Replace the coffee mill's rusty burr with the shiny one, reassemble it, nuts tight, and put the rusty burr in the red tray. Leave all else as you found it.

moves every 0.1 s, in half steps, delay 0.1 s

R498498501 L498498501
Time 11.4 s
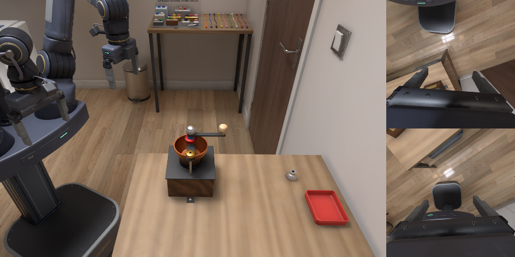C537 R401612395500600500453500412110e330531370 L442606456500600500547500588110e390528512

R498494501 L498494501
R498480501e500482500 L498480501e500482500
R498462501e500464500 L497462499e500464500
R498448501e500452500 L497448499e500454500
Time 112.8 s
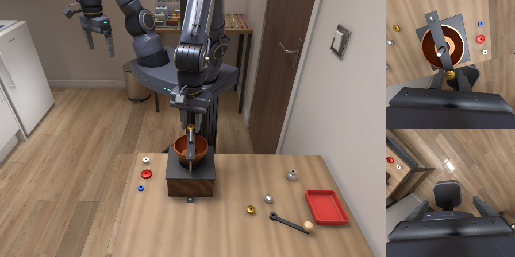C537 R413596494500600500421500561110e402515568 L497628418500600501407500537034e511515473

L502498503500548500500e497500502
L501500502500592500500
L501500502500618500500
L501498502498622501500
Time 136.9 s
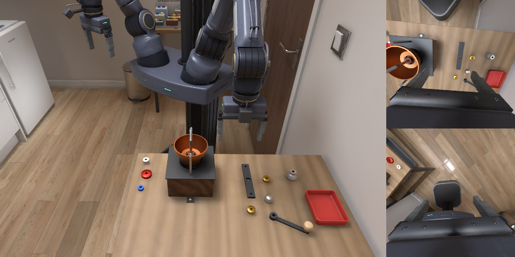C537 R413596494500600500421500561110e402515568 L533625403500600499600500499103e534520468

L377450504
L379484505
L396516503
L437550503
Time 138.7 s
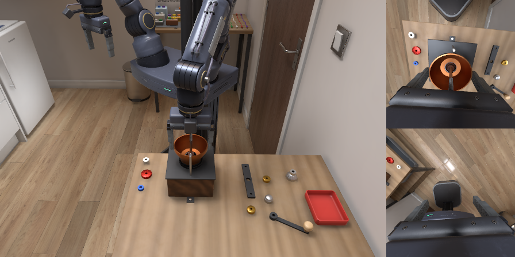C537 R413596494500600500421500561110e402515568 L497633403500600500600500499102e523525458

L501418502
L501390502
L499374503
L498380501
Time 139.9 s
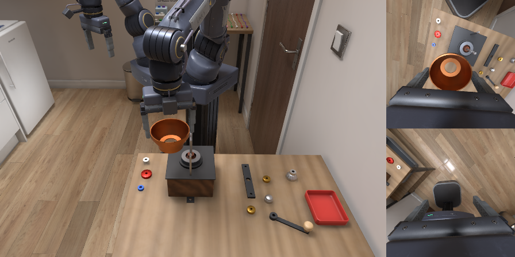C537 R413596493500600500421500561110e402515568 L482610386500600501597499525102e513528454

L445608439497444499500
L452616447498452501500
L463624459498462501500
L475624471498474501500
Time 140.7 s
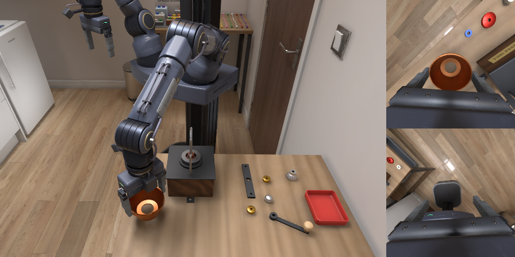C537 R413596494500600500421500561110e402515568 L467655368500600500572500570102e494563434

L501512502
L501502502500500500500
hold
hold
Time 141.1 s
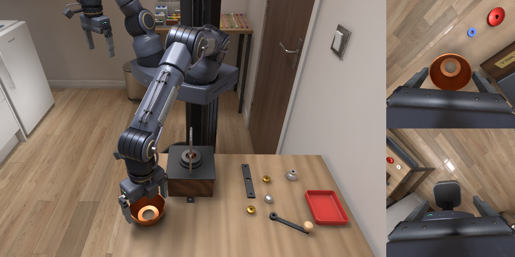C537 R413596494500600500421500561110e402515568 L467660368500600500571500570110e494565433

hold
hold
hold
L502480503
L503456505500498500462
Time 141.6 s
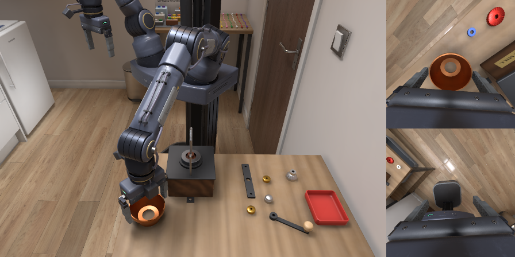C537 R413596494500600500421500561110e402515568 L467660368500600500571500570110e494566433

L509420511502492503500
L516394521506486506500
L532376537512472514500e554416527
L544378555516460521500e575408536
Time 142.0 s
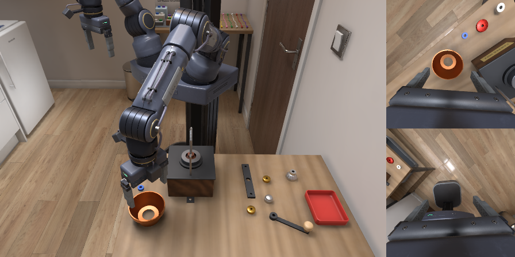C537 R413596494500600500421500561110e402515568 L469642371497600502566501575095e497556436

L558390568519446531500
L565398581520436537500
L574412587517436539500
L575428591512444534500
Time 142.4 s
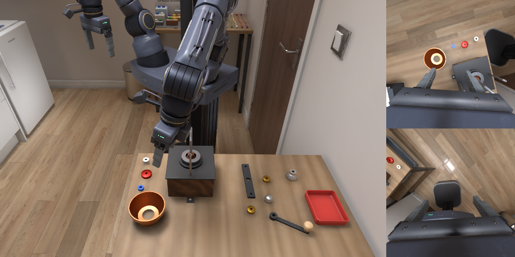C537 R413596494500600500421500561110e402515568 L480623383476597509537501593072e515535447

L574450589507454528500
L565478576504468520500
L544516551502482512500
L520552523
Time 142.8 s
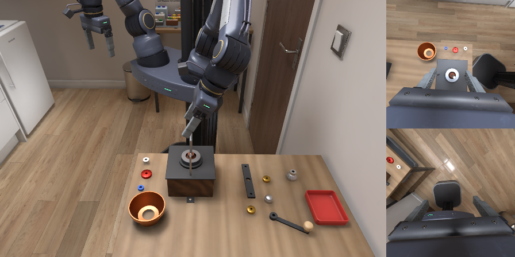C537 R414596494500600500421500561110e402515568 L494612400454589502504501600072e532520466

L505592509501498502500
L502614503
L502610503
L502588503
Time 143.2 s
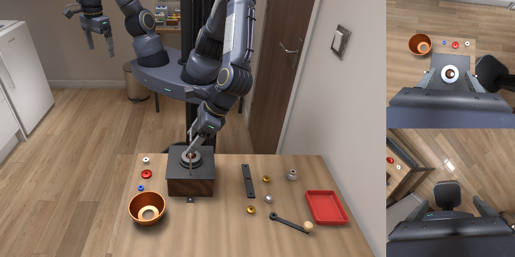C537 R413596493500600500421500561110e402515568 L497632403452588501501500600072e533525460

L499558503
L500534504499500498479
L499512503
L501504502
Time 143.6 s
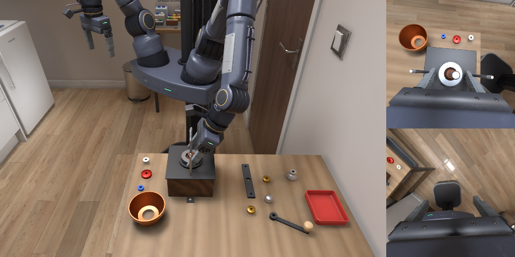C537 R414596494500600500421500561110e402515568 L497643403452588501501500600072e533531453

hold
hold
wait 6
L503498501
hold
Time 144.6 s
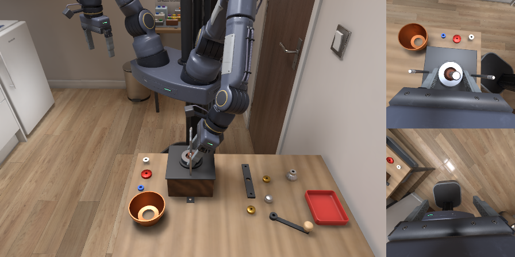C537 R413596494500600500421500561110e402515568 L497644403452588501501500600060e533532452

L501498502
hold
L501496502
L501480502
L501456502
L501416502
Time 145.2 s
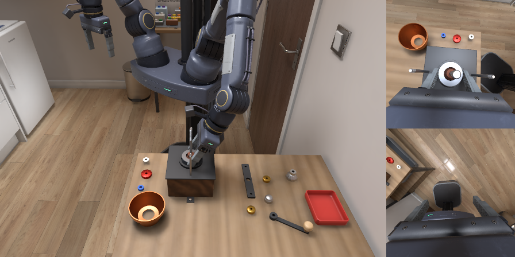C537 R413596493500600500421500561110e402515568 L497643403452588501501500600060e533531453

L497384504
L499366503
L501370502
L503392498
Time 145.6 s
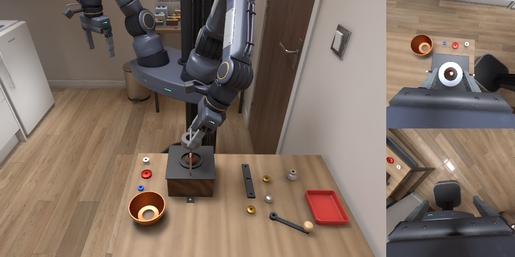C537 R414596494500600500421500561110e402515568 L497625403453588500501500600060e533522464

L509428491
L526472465
L547510437
L563550419
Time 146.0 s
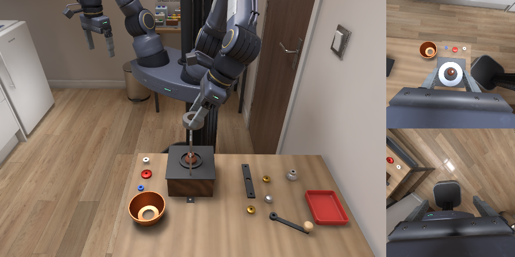C537 R413596494500600500421500561110e402515568 L499606401453588500501500600060e533519469

L566572418
L564588421e515582412
L561600425
L553610434
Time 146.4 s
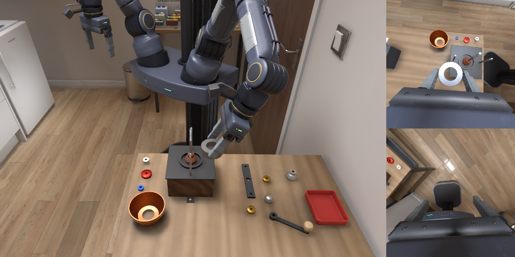C537 R413596493500600500421500561110e402515568 L513620383452588501502499600060e534532452

L544618444
L533622457
L525626470
L514610483
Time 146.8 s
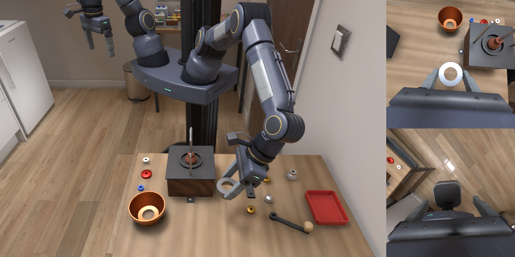C537 R414596493500600500421500561110e402515568 L523644370452588501501499600060e538554437

L504588495
L501560502
L499534503500500500512
L499512503
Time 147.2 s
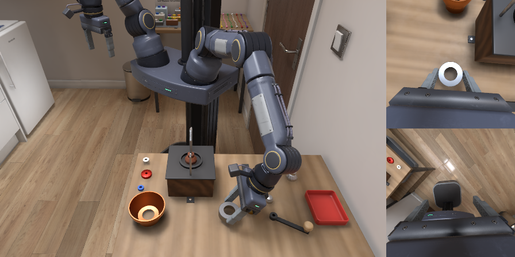C537 R414596493500600500421500561110e402515568 L525664368452588501501500600060e539569432

hold
L499498503
hold
hold
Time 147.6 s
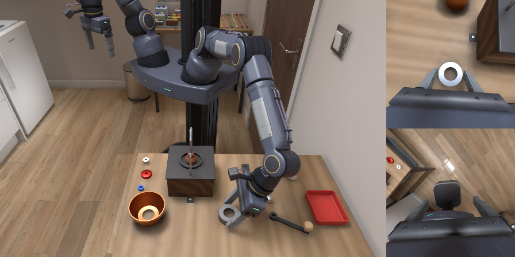C537 R414596494500600500421500561110e402515568 L524666368452588501501500600072e539571431

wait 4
L499496503
hold
hold
hold
L497478504
L498454505498500501463
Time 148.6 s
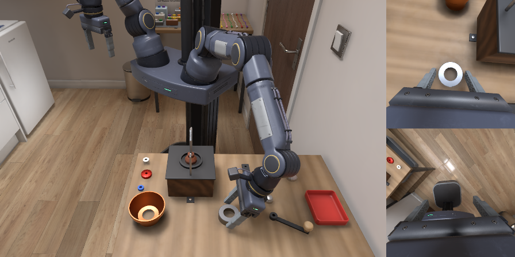C537 R414596493500600500421500561110e402515568 L524666368452588501501499600072e539571431

L494418510
L487390518
L475374532
L464370550
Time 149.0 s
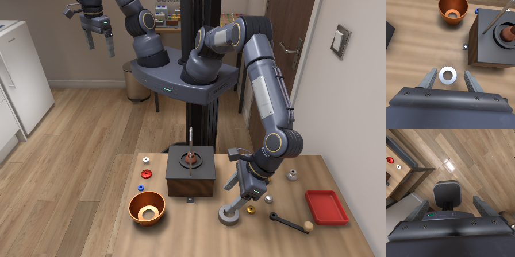C537 R414596493500600500421500561110e402515568 L523648370452588500501501600060e538559435

L453380565
L447388573
L440402581
L431410591
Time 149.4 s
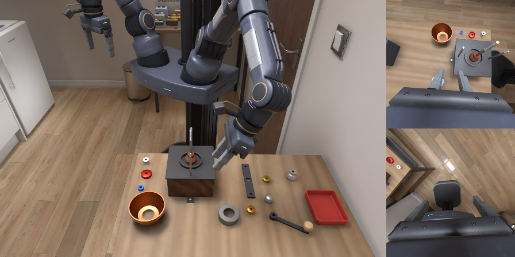C537 R413596494500600500421500561110e402515568 L514627381452588500501501600035e535536449

L431432591
L434452587
L454492562
L476532536
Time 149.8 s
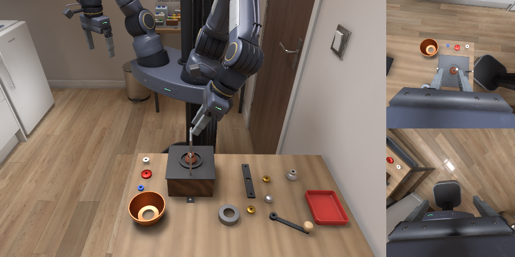C537 R413596494500600500421500561110e402515568 L500612399452588500501501600035e534521466

L490578515
L496606505
L501604502
L502590503
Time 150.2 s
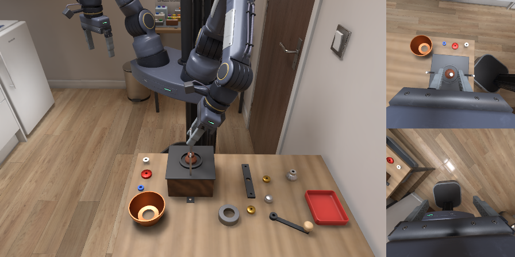C537 R413596494500600500421500561110e402515568 L497626403452588501501500600035e533523462

L502560503
L502536503500498500475
L501514502
hold
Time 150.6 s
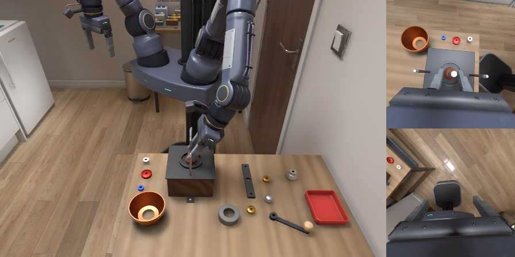C537 R414596494500600500421500561110e402515568 L497641403452588501501500600035e532530454

hold
hold
hold
hold
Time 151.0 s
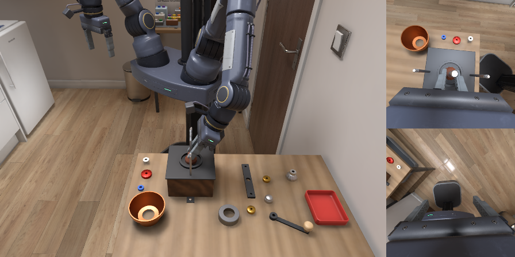C537 R414596494500600500421500561110e402515568 L497641403452588500501500600019e532530454

hold
L499478503
L499454503
L499416503
L499386503
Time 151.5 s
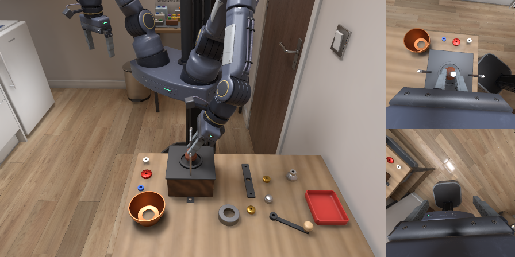C537 R414596493500600500421500561110e402515568 L497635403452588501501500600019e532528456

L499370503
L501372502
L502402503
L509438504
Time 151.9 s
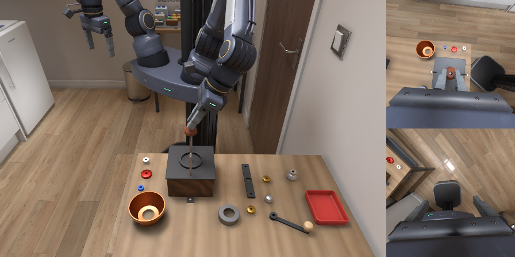C537 R413596494500600500421500561110e402515568 L497610403452588500500500600019e533519469

L534478511
L563506518
L595532527
L614550533
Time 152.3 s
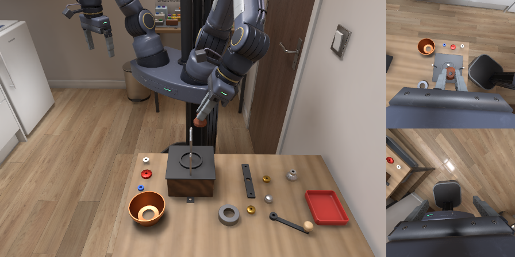C537 R413596494500600500421500561110e402515568 L506607405452588500501500600019e535517474

L622562535
L622568535
L618574535
L612580534
